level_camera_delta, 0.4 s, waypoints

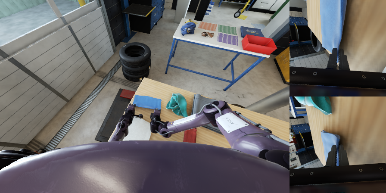R 102 759 337, 16 58 80, -11 82 -57, 5. L -88 760 379, 17 58 80, -12 82 -56, 4. Base. Head 0 58. Camera 1581, 0 85 53, 100 0 0

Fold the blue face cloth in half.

R501496502501500500508 L500496502500499500515 B500500500
